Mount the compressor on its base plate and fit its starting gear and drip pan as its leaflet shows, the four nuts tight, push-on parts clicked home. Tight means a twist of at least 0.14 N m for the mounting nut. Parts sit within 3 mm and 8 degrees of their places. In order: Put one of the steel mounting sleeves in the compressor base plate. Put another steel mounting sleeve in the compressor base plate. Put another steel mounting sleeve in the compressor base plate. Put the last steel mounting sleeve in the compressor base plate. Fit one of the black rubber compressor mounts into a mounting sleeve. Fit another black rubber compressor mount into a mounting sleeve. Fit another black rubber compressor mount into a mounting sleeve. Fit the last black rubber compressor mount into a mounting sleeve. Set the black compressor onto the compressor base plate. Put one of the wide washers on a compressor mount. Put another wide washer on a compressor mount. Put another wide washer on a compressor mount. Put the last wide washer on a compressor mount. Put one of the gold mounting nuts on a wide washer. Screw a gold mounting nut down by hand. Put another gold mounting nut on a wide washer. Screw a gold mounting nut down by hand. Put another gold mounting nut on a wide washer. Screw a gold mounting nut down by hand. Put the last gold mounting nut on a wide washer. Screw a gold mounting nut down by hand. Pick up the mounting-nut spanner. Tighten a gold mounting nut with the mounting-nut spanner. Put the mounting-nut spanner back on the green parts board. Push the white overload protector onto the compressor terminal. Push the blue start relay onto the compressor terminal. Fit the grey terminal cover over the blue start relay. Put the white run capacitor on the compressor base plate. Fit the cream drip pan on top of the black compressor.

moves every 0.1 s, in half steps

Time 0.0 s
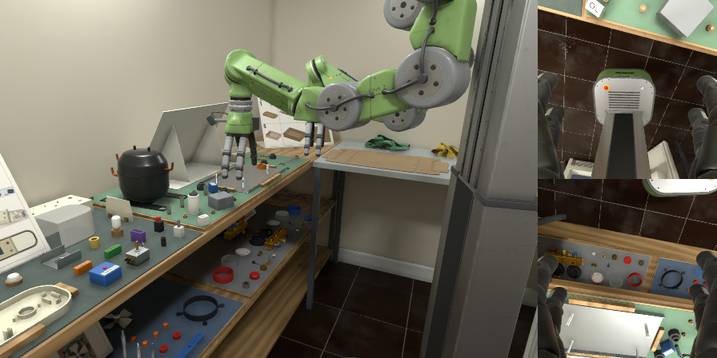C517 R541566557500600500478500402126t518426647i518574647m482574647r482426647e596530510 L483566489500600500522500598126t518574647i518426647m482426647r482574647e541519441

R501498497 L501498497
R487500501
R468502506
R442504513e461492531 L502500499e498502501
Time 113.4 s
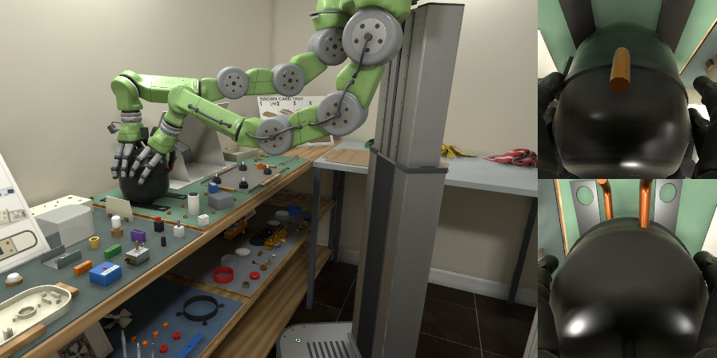C517 R398581530502600500533500595126t518427647i518570647m482583641r482419643e473513545 L412581525455588516468501405120t518570647i518434647m482421644r482568646e509542483

Ri500496500 Lt500496500i500504500
Ri500495500 Lt500497500i500499500
Ri500496500 Lt500497500
Rt500501500i500496500
Ri500501500 Lt500498500
Rt500504500i500501500 Lt500498500
Rt500504500
hold
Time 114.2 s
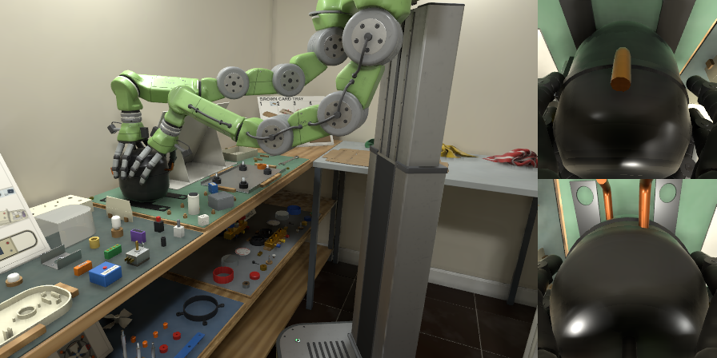C517 R398581530502600500533500595118t518433647i518566647m482583641r482419643e473513545 L412580525455588516468501405115t518563647i518433647m482421644r482570646e509542483

Rt500502500
Rt500502500 Lt500502500i500503501m500505502r500496501
Lt500490502i500521503m500522507r500478504
Lt500476503i500541502m500542508r500458503
Lt500463500i500558495m500560504r500440497
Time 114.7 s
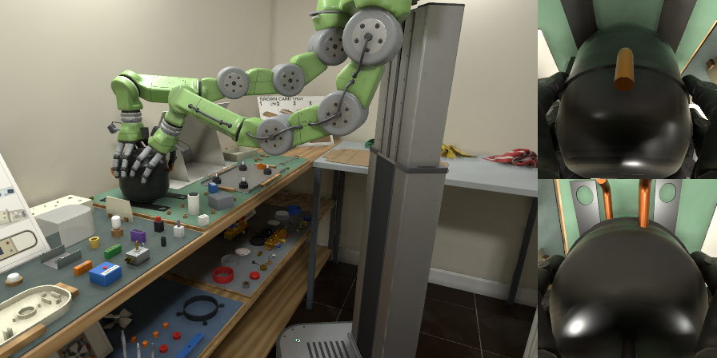C517 R398580530502600500533500595115t518435647i518566647m482583641r482419643e473513545 L412580525455588516468501405104t518558649i518438648m482428646r482568647e509542483

Rt500501500 Li500557494m500558502r500439496
R504498498t500498500m500499500 Lr500439496
Rt500503502i500490502m500490504r500510504 Li500555494
Ri500489502m500489505r500511504 L499500498501500502500r500439496
Rt500505501i500488502m500489504r500511504
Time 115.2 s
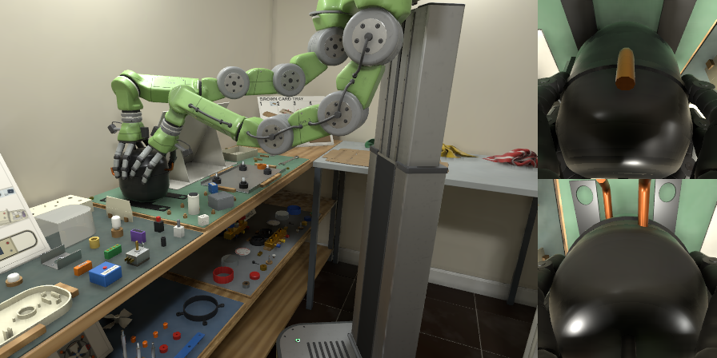C517 R398580530502600500533500595112t518436648i518564647m482578643r482423644e473513545 L412580525455588516468500405103t519557649i518439648m482429647r482567647e509542484

Rt500505501i500487502m500491504r500510504
Rt500506501i500485502m500490504r500511504
Rt500506501i500484502m500490504r500512504
Rt500507502i500482503m500488505r500514505
Rt500508502i500481503m500486505r500514505
Rt500509501i500479502m500485505r500515505
Rt500510501i500477502m500484505r500517505
Rt500512501i500476502m500483505r500519506
Rt500513502i500474502m500482506r500520506
Rt500514502i500472502m500481506r500521506
Rt500515502i500470502m500479506r500523506
Rt499516502i500469501m500477506r500525506
Rt499517502i500467501m500476506r500526506
Rt499518502i500465501m500475507r500527507
Rt500519502i500464501m500474507r500528507
Rt500520502i500462501m500472507r500530507
Rt500521502i500461500m500470507r500532507 Lm501556502r501438496
Rt499522502i500459500m500469507r500534507
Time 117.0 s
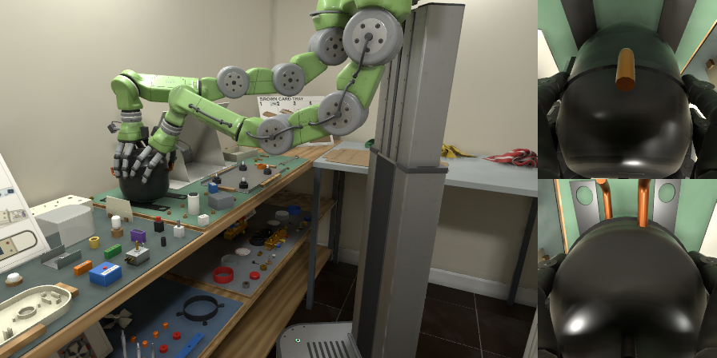C517 R398580530502600500533500595107t519439649i518562648m482573645r482428645e473513545 L412580525455588516468500405103t519557649i518439648m482429647r482567647e509542483

Rt499523502i500457499m500467507r500535507
Rt499525501i500456498m500466506r500537506
Rt499526501i500454498m500464506r500538506
Rt499527501i500453497m500463506r500540506
Rt499528501i500451497m500462506r500541506
Ri500449496m500460506r500543505
Rt499530501i500448496m500459506r500544506
R505500498t499531500i500446495m500457506r500546505 L497500499
R509500496t499532500i500445495m500456506r500547505 L494500501
R514500496500498500500t499533500i500443494m500454506r501549505 L491500504499500503500
R517500494t499534500i500442493m501453505r501551504 L486500504
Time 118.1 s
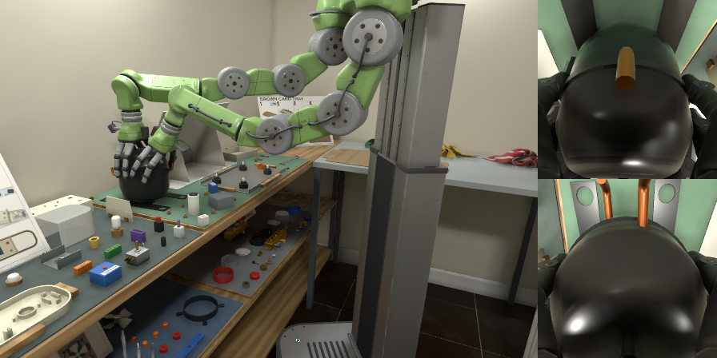C517 R398580530501600500532500595107t519439649i518562648m482573645r482428645e474513545 L412580525455588515468500405103t519558649i518439648m482429647r482567647e509541484

R521502493t499535499i500443493m500448504r500554503 L485500505t500467498m500557502r500440497
L485500505
hold
hold
R518498492e505504498 L485496505e486486504
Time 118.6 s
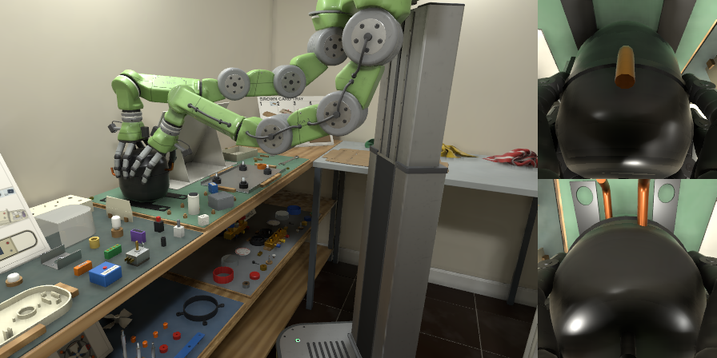C517 R399580530501600500532499595107t520439649i518562648m482572645r482428645e474514545 L412580525455588516468500405103t520557649i518439648m482429647r482568647e509541484

R518486492e505492498 L485484505e486474504
R518466492e507480497 L485466505e486462504
R518446492e507470497 L485446505e485456505
R520434491e503464497 L485434505501498508500e483452506
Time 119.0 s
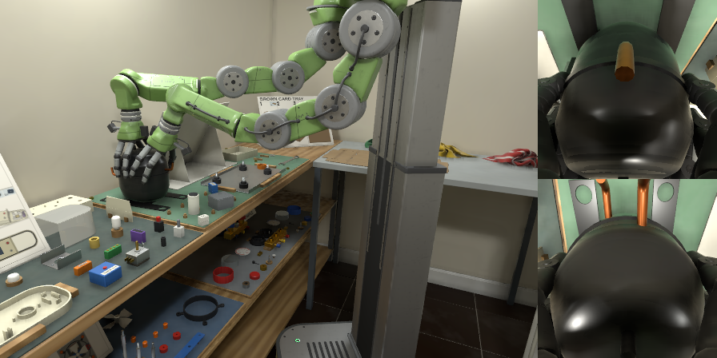C517 R398579530503600501532499595105t520439649i518560648m482571646r482428645e475511545 L412580525457589515467500405102t520557649i518439648m482429647r482568647e510537484

R522430490e501456497 L486420504e481448506
R525432487e497452497 L488410503e478444505
R524438485e494454496 L487416501e478446505
R520456487e492464497 Le478456505
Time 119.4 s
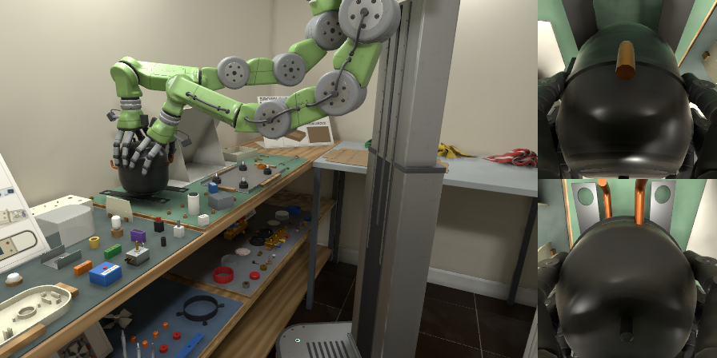C517 R399570531501600501532499595103t521440649i518558649m482569647r482428646e476504545 L412573526457589514468500405102t520557649i518439648m482429647r482568647e510530484

R518472487e494478496
Re494486496
hold
L482446504
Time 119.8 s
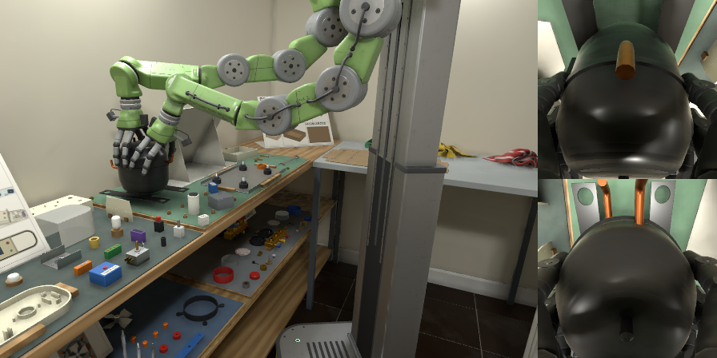C517 R398571530502600501532499595103t521440649i518558649m482569647r482428646e476503545 L412574525457589514468500405102t520557649i518439648m482429647r482568647e510529484

R523464488 L486442504
R527450486 L490428502
R528436485 L494412501
R530428484497502499500 L494404501
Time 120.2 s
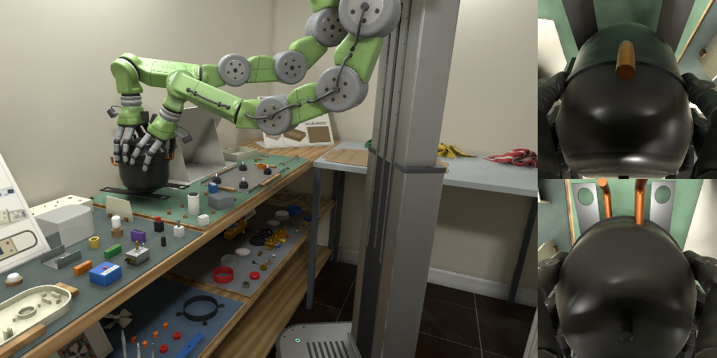C517 R399567530501600501532499595103t521440649i518558649m482569647r482428646e477503545 L413570525457589514468500405102t520557649i518439648m482429647r482568647e511528483

R536430484497506499500 L499408498502504510500
R553440481497516499500 L515418489504516509500
R570448475497528499500 L531426482504526509500
R585458470497536499500 L544436476504534509500
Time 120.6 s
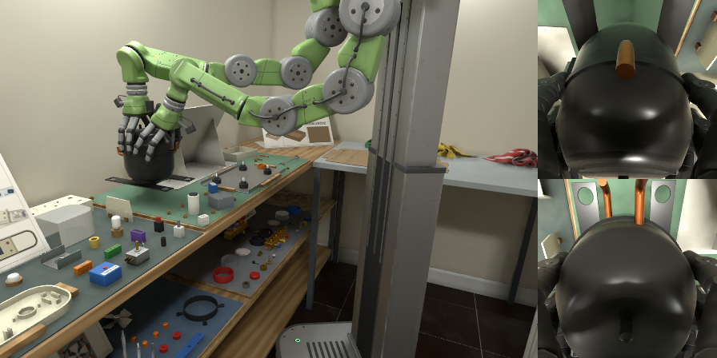C517 R406560529501600501542499591103t521440649i518558649m482569647r482428646e483504545 L419563523459589519457500409102t520557649i518439648m482429647r482568647e514529480

R591464468497540499500 L549442473504538509500
R592468465497542499500 L552446474504540509500
R590470466496542500500 L551448477503542507500
R587470465496542500500 L548450480505542506500
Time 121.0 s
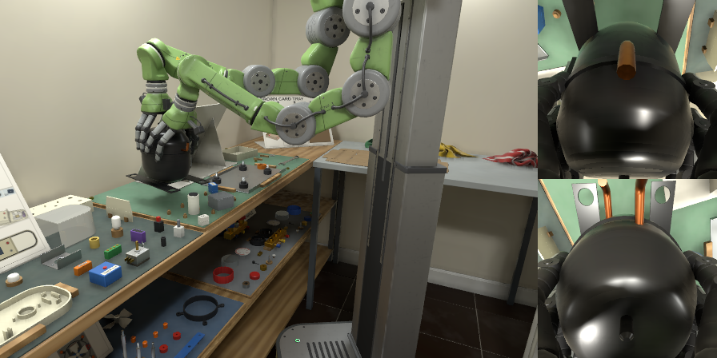C517 R422558526501600501567499574103t521440649i518558649m482569647r482428646e496512545 L432561516466589531433500426102t520557649i518439648m482429647r482568647e523533473

R587472465497542499500 L549452482505542506500
R588472462496542500500e553502496 L552452483505542506500e496492491
R590470462496544500500e530494498 L554450484505542506500e508492483
R589470460496544500500 L555450486507542506500
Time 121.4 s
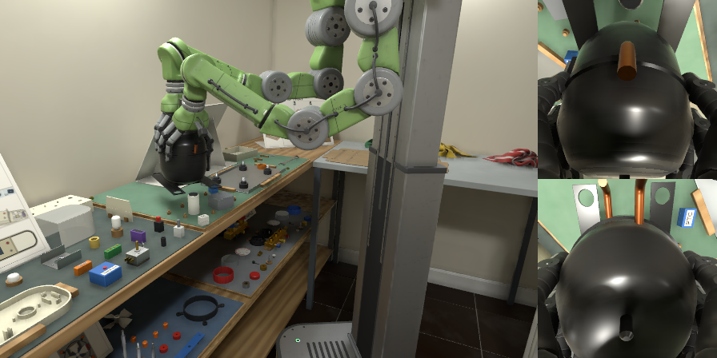C517 R437557523502600500587498550103t521440649i518558649m482569647r482429646e508515546 L444560510477589540413500450102t521558649i518440648m482430647r482568647e529534468

R589472460496542502500 L558452487506542504500
R587472459496542502500 L559456491506542504500
R581472461496542502500 L556454492506540504500
R569472464496536502500 L548456498508534503500
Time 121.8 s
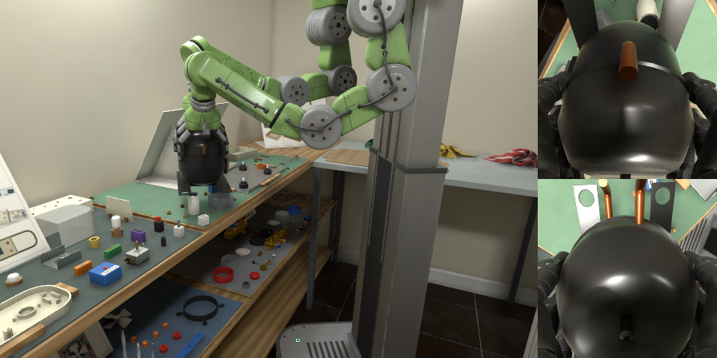C517 R453556518501600500598499522102t520440649i518559649m482569647r482429646e521519548 L456559504490589545402500478102t521558649i518440649m482430647r482569647e534533465

R553474467496526502500 L537458505507526501500
R530476473496516502500 L521460512507514501500
hold
R504476480
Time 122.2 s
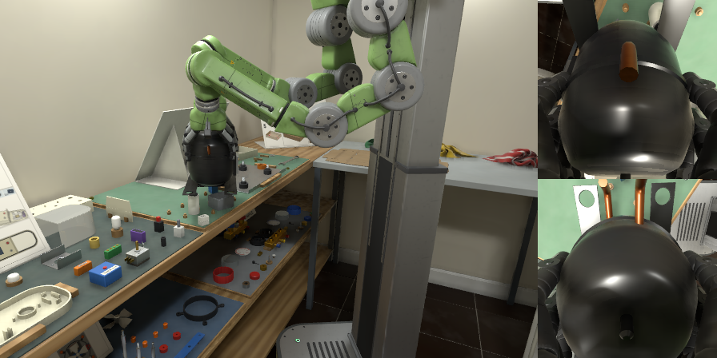C517 R460556517501600500599499510102t521440649i518559649m482569647r482429646e525520548 L461559502495589546401500490102t521558649i518440649m482430647r482569647e536532464

hold
B500500499
L508458518 B500500491
B500500478
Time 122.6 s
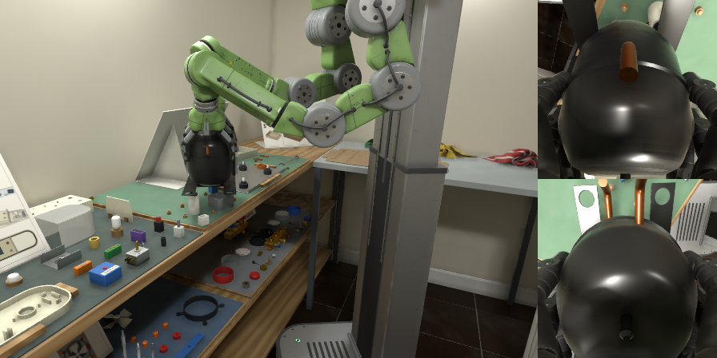C517 R459556517502600500600498510102t521440649i518559649m482569647r482429646e525520549 L460559503496589546400500491102t521558649i518440649m482430647r482569647e535532465

B500500463
B499500450
B499500439
B499500431
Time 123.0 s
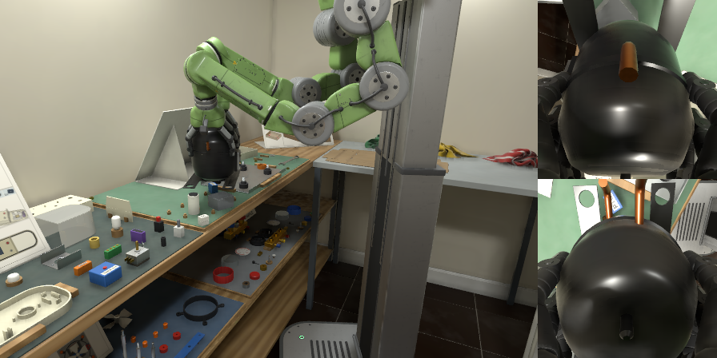C517 R461556533502600500600498496102t521440649i518559649m482569647r482429646e531520555 L460559518502589546400501504102t521558649i518440649m482430647r482569647e529532470

B500500427
R504474480497502503500 B499500426
B499500428
B499500433
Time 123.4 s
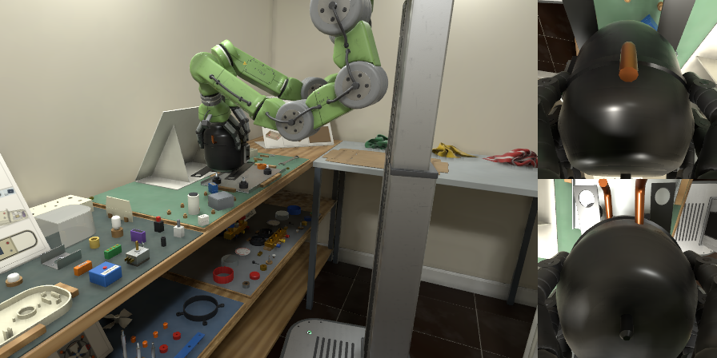C517 R469556557502600499597498475102t521440649i518559649m482569647r482429646e541520563 L465559543512589544403501526102t521558649i518440649m482430647r482569647e521532481

B500500442
B500500454
B500500467
B500500482
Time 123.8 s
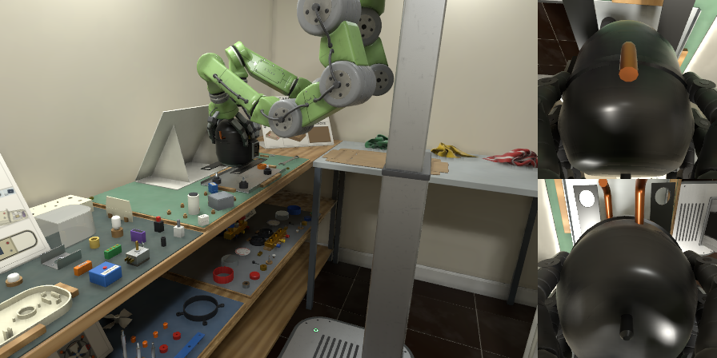C517 R476556570502600499592498462102t521440649i518559649m482569647r482429646e549520567 L470559557518589542408501538102t521558649i518440649m482430647r482569647e517532488

B500496494
B502485500
B504470501
B505460501
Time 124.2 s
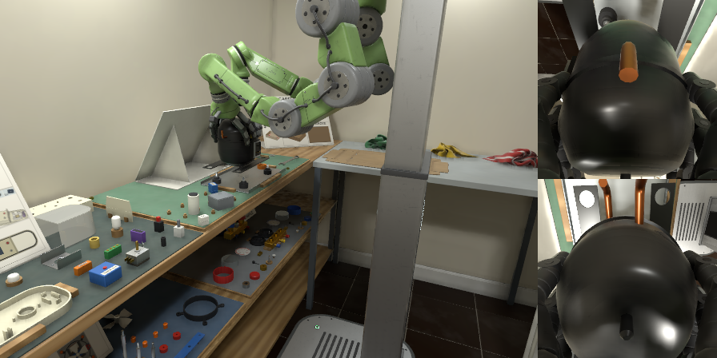C517 R477556574502600500592498460102t520440649i518559649m482569647r482429646e551520573 L471559561519588543408501540102t521558649i518440649m482430647r482569647e519532495

B505458500
B505464499
B503478500
hold
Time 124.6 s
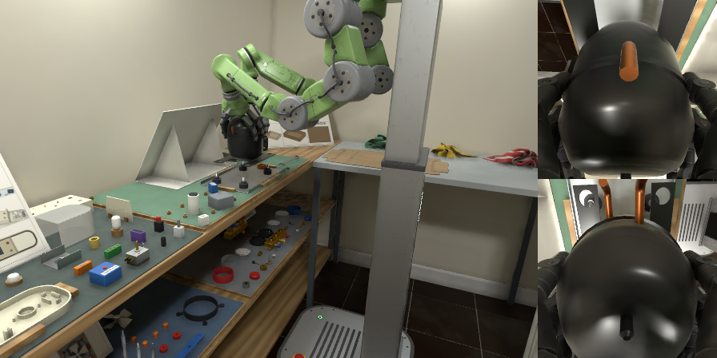C517 R484557594501600498592498460103t521440649i518559649m482569647r482429646e556520587 L478559581519589541408501540102t521558649i518440649m482430647r482569647e523532509

hold
hold
hold
hold
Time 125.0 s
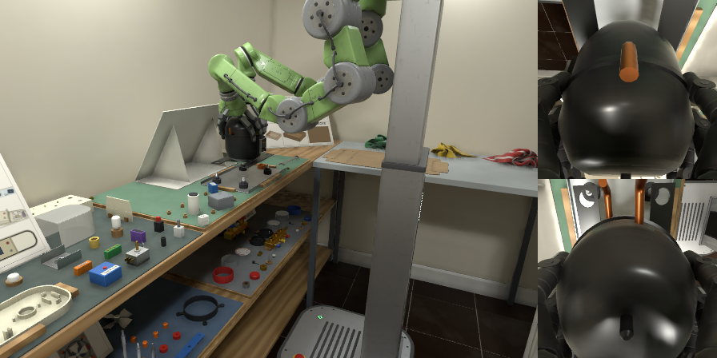C517 R482556589502600500592498460102t520440649i518559649m482569647r482429646e555520586 L476559576519588543408500540102t521558649i518440649m482430647r482569647e523532508

hold
hold
hold
L512458508
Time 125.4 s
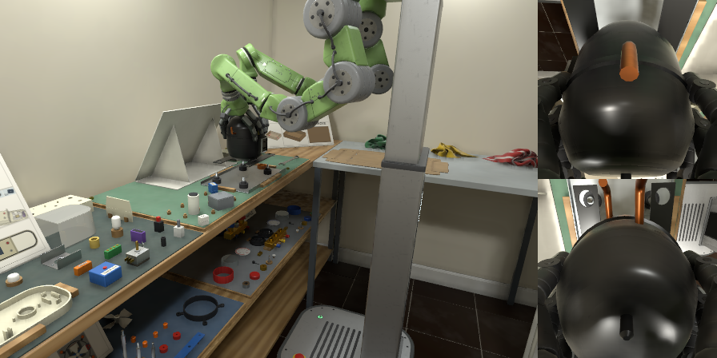C517 R483557593501600499592498460102t521440649i518559649m482569647r482429646e556520587 L477559580519589541408501540102t521558649i518440649m482430647r482569647e523532509

hold
R495476469 L511462504
R494494472 L512478508
R494512472e493510494 L510496508
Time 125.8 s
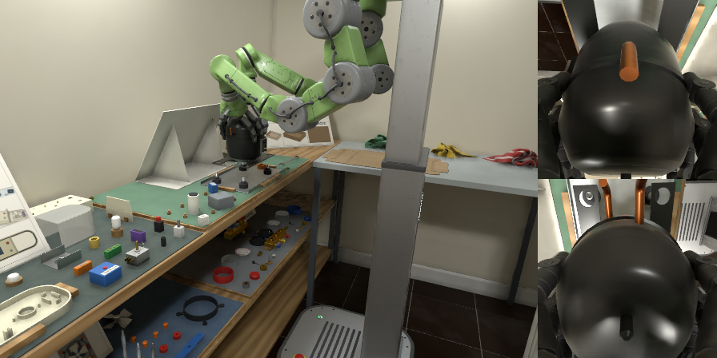C517 R483557591501600500592499460102t521440649i518559649m482569647r482429646e555521587 L476560577519589542408500540102t521558649i518440649m482430647r482569647e524532508

R494520472e493510494 L510504508506502499500e493502503
R492512473e491506495 L509496509e498502501
R495494474e489498496 L510480508e495502504
R496480476e489496496 Le492496506
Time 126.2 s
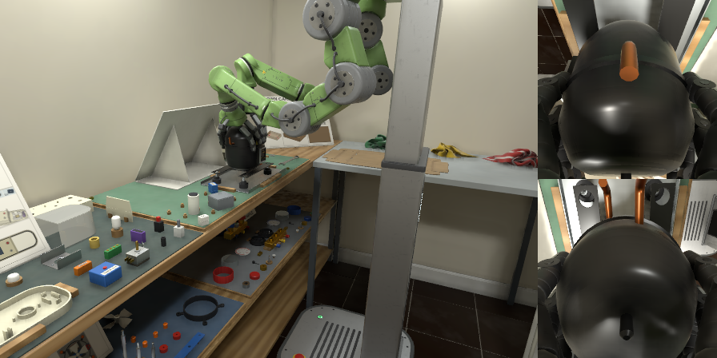C517 R482565589502600499592498460102t521440649i518559649m482569647r482429646e556524586 L476568576519589541409501541102t521558649i518440649m482430647r482569647e525535507

hold
hold
R493478490498504505500 L509462525508502499500
R488482499 L504466533508504499500
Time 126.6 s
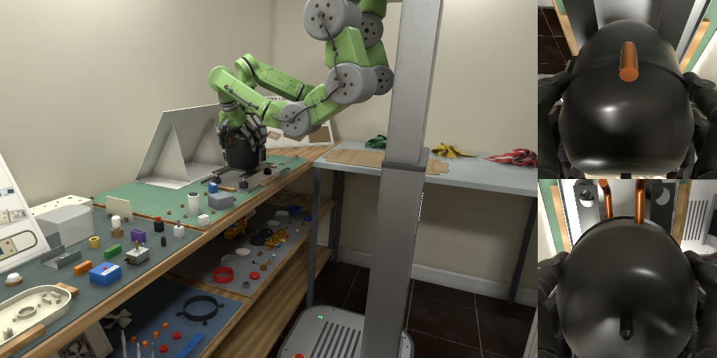C517 R482565589501600499591498459102t521440649i518559649m482569647r482429646e556524586 L476568576519589542409501541102t521558649i518440649m482430647r482569647e525535507

R487488499500504504500e486488502 L502472534
R489494494500504504500 L504480529
R493500485 L510486522
R496500482 L514486516
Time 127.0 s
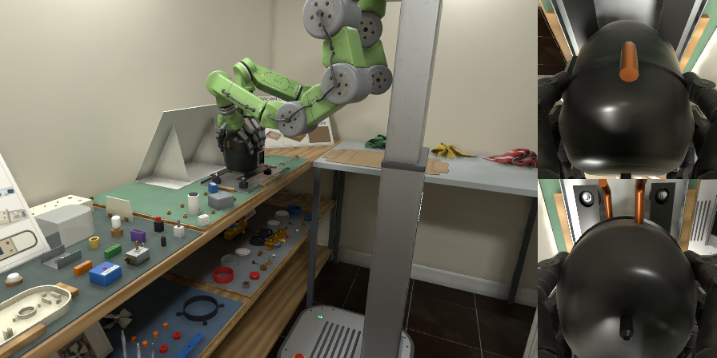C517 R481569593502600499591498458102t521440649i518559649m482569647r482429646e556525587 L474572580520589541409501542102t521558649i518440649m482430647r482569647e523535508

R499490478 L517474512
R501480478 L517466512
R496474482 L514460518
R493476485 L510460522
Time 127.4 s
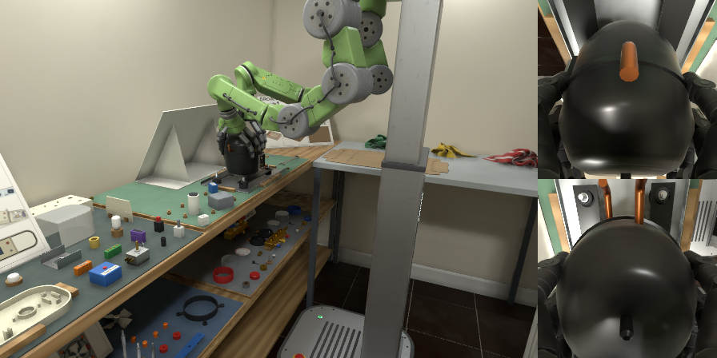C517 R481572592501600499591499458102t521440649i518559649m482569647r482429646e557527587 L475574579520589542409500542102t521558649i518440649m482430647r482569647e524536508

R489476485 L506460519
R487476482 L503460516
R489476476 L506460513
R493476475 L510460508
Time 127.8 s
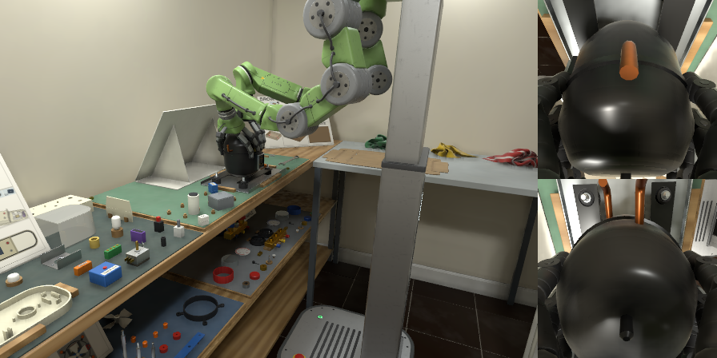C517 R481572592501600499591498458103t521440649i518559649m482569647r482429646e556527587 L474574580520589542409501542102t521558649i518440649m482430647r482569647e523536508

R497476475 L516460510
R502476479 L520460515
R500478485 L517460519
R496478486 L512462523506502499500
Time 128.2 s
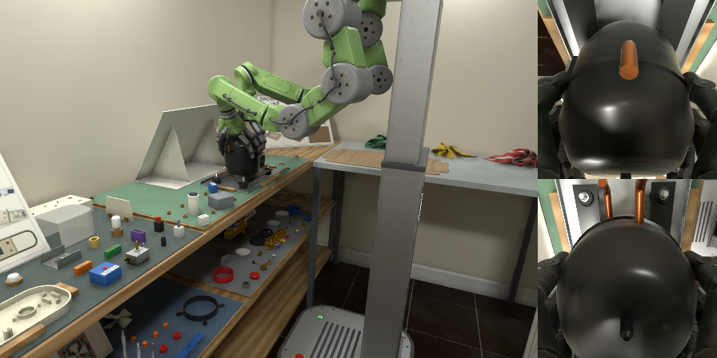C517 R481572592501600500591499458103t521440649i518559649m482569647r482429646e557527587 L475574579519589542409500542102t521558649i518440649m482431647r482569647e524536508

R492478486 L507462521
R488478483 L504462518
R488480479 L506462513
R493480475 L509464511
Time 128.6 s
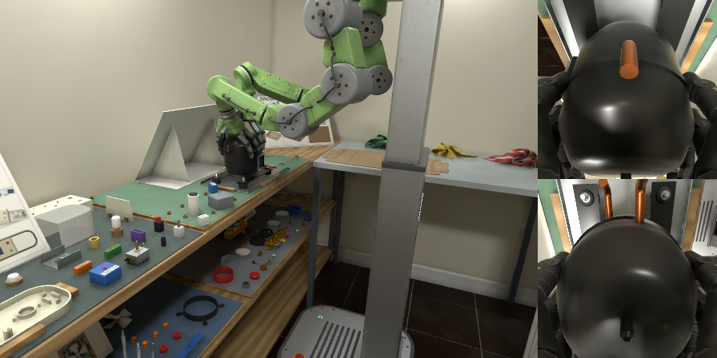C517 R481572592501600499591499458103t521440649i518559649m482570647r482429646e556527587 L474574579520589542409500543102t521558649i518440649m482430647r482569647e523536508

R498480477 L514464511
R499480478 L517464514
R499482483 L516464517
R498482486 L513466520
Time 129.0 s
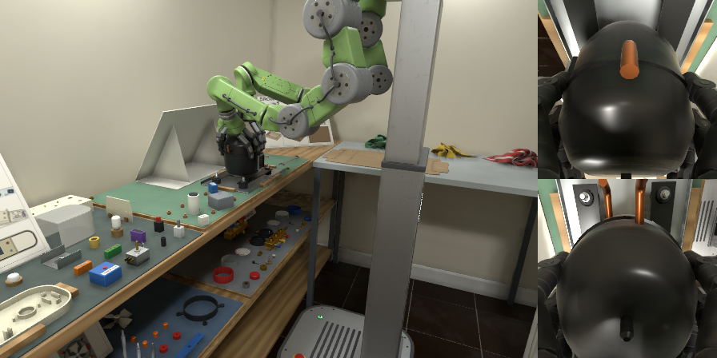C517 R481572592501600500591499458103t521440649i518559649m482570647r482429646e557527587 L474575579519589542409500542102t521558649i518440649m482431647r482569647e524536508

R493482485 L511466519
R490484483 L508466518
R491484480 L507468515
R492484477 L509468511
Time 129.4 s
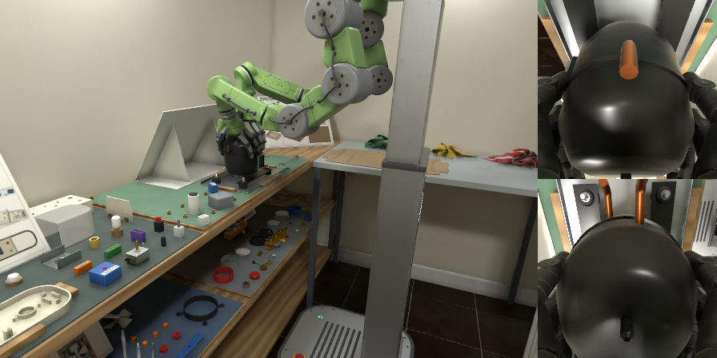C517 R481572592501600500591499458103t521440649i518559649m482570647r482429646e556527587 L474575579519589542409500542102t521558649i518440649m482430647r482569647e523536508

R496486477 L514468511
R499486478 L516470515
R499486483 L517470519
R498488486 L513470520
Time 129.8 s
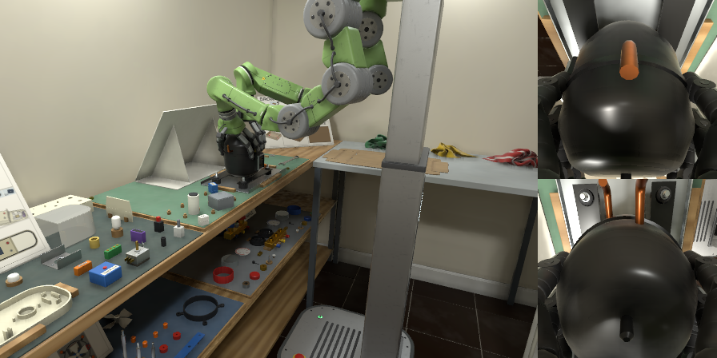C517 R481572592501600500591499458103t521440649i518559649m482570647r482429646e556527587 L475575579519589542409500542102t521558649i518440649m482430647r482569647e524536508

R495488485 L513472518
R494492481 L512474517
R494500481 L512482517
R495508480 L512492517
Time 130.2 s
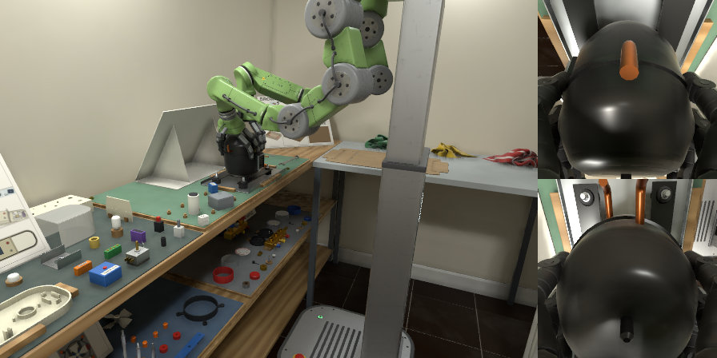C517 R481572592500600500591499458103t521441649i518559648m482570646r482429646e556527587 L474575579519589542409500542102t521558649i518440649m482430647r482569647e523536508

R495516480e497506497 L512500517e496514506
R495524480 L512506517
R496524482 L512508517
R496524482
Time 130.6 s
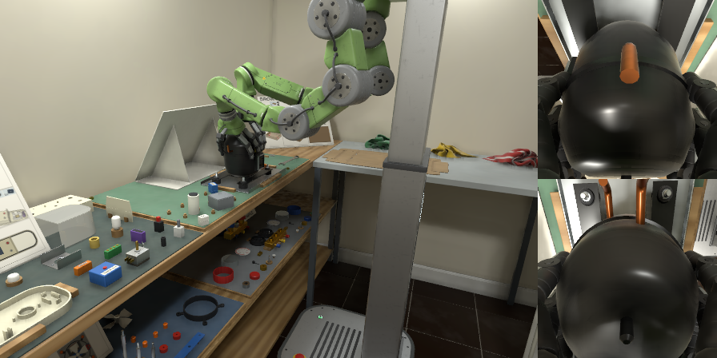C517 R481572592500600499591500458103t521441649i518560648m482570646r482429646e555527587 L474575579519588543409499542102t521558649i518440648m482430647r482569647e522537509

hold
hold
R496514482 L512498517
R496504482 L512488517
R496494482 L512478517
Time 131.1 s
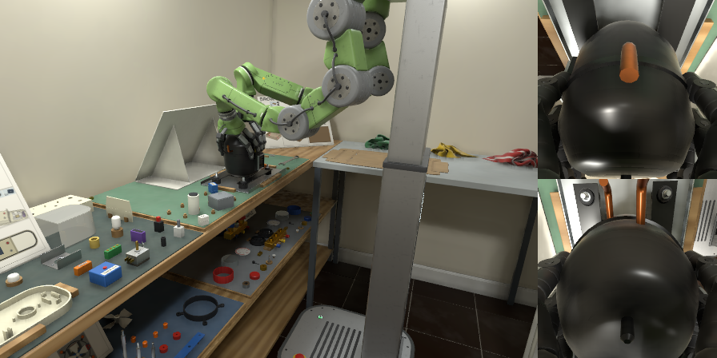C517 R481572592500600499591500458103t521441649i518560648m482570646r482429646e555527587 L474575579520588542409500542102t521558649i518440649m482430647r482569647e522537509

R495486480 L512468517
R495478480 L512460517
R497470479 L514454516
R499470478 L516454515
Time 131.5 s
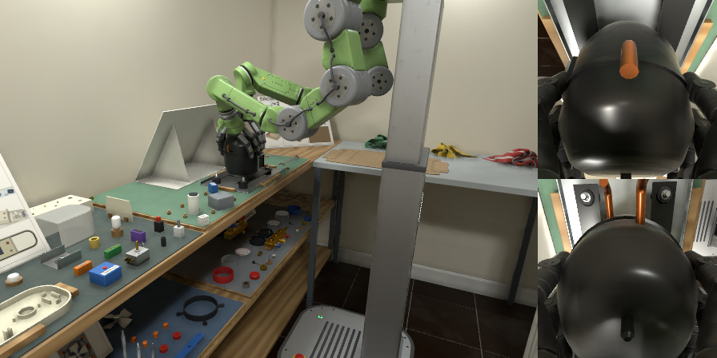C517 R481572592501600500591499458103t521441649i518559648m482570646r482429646e556526587 L474574579520589541409500542102t521558649i518440649m482430647r482569647e523537508

R503472477 L519454513
R503474481 L518458516
R498474486 L514460522
R489476485 L505462522
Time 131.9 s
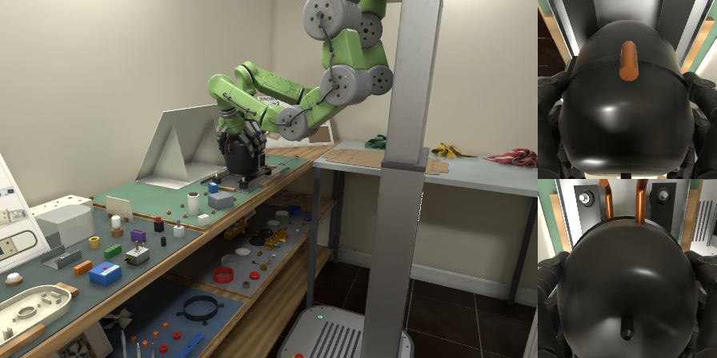C517 R481571593501600499591499458103t521441649i518559648m482570646r482429646e557526587 L475574580520589541409500542102t521558649i518440649m482430647r482569647e524537508

R485478481 L500462515
R487478475 L502462510
R493478470 L510462507
R503478472 L519462509
